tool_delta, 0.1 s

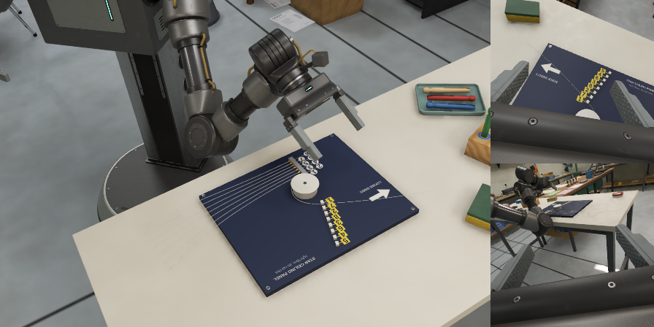R -655 620 937, 89 7 -46, -46 -1 -89, 110. L 115 653 728, 54 57 -63, -76 0 -65, 110. Camera 1573, -7 69 72, 100 9 0

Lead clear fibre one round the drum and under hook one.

R500499501 L499502494498499502500
